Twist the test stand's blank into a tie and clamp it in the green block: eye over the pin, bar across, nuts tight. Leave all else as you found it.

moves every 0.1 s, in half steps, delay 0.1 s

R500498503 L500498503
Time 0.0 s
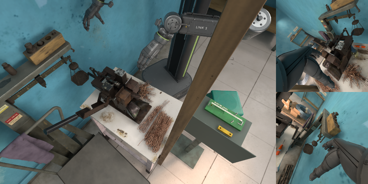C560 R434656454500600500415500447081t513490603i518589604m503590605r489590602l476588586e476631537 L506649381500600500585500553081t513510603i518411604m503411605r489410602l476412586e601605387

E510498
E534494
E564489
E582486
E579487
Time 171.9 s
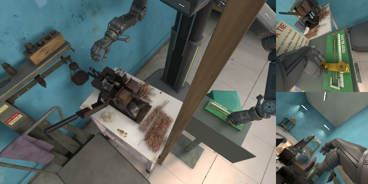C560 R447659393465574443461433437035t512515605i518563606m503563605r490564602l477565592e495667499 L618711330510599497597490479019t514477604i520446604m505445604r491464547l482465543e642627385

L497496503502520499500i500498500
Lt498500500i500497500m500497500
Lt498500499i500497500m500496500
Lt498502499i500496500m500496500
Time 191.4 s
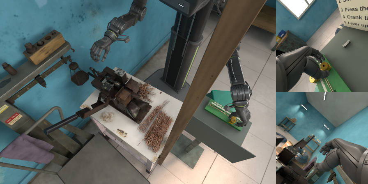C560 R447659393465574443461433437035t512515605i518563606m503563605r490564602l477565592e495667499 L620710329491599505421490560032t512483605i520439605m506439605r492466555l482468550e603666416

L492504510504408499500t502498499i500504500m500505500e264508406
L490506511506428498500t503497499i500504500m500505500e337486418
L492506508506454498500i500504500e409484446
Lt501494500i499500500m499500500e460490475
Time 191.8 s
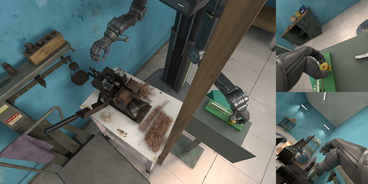C560 R446660393465575443461433437035t512515605i518563606m503563605r490564602l477565592e495667499 L619710330489599501402489516025t512482604i520444605m506445605r492466555l482468550e572667404

Lt501488498i499502499m499503498r500500498l500499498
Lt501482496i499505498m499506497l501500498
Lt501482495i499508498m500507497r500500497l501500498
Lt501482495i499509498m500508498l501500498
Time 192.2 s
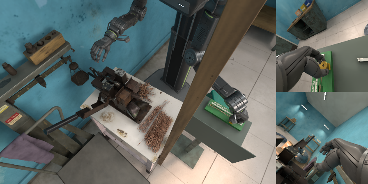C560 R447659393465574443461433437035t512515605i518563606m503563605r490564602l477565592e495667499 L619711330489599502401489511020t513477604i520445605m505446604r492466554l483467548e570666403

Li499510497m500509497r500500498l500500498
Lr500500498l500500498
Lr500500498l500500498
L502498499498532501500e544512534
L502498499498578501500t502483495i499508498m500507497r500500498l500500498e583518569
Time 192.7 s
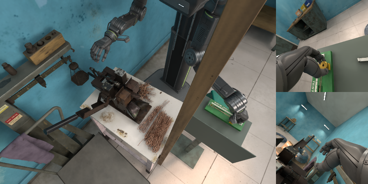C560 R447659393465574443461433437035t512515605i518563606m503563605r490564602l477565592e495667499 L619711330489599502401489511019t513477604i520446605m505446605r492467551l483467545e572666403

L500498500498620501500e625516595
L500500500501640502500
L499498498498646501500t501484495i499506498m500506498r500499499l500499499e666484580
L499496496498648501500t500485495e717448562
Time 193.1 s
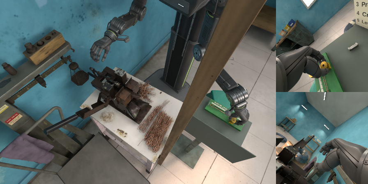C560 R447659393465574443461433437035t512515605i518563606m503563605r490564602l477565592e495667499 L619711330492599508428489568019t514478604i520446605m505447604r492467549l482467544e593668418

L496498499499648502500m500505498e746408535
L497500503501648502500i499505499r499499499l500499500
L497500505501648504500
L497500505501648504500e633392439
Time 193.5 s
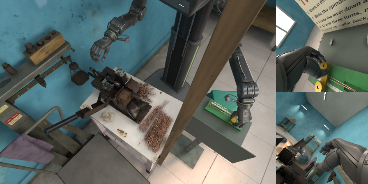C560 R447659393465574443461433437035t512515605i518563606m503563605r490564602l477565592e495667499 L619711330501599511503489599019t514478604i520447605m505447604r492465548l482466543e629653421

L497500505501646504500
L497498503501646502500
L497498503499646502500t500484496i499507498m500507498r500499499l500499499
L497498503499648504500
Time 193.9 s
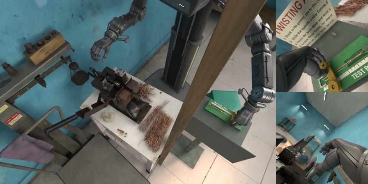C560 R447659393465574443461433437035t512515605i518563606m503563605r490564602l477565592e495667499 L618711330509599508576488564019t513477604i520446605m505446604r491465548l482465543e641640407

L497498503499648504500e496458385
L497498505499646504500t500485496i499506498m500505498e496432371
L501498504501616502500t500493498i499502499m500502499e495432389
L502496501500570500500t500499499i500499500m500499500e497446426
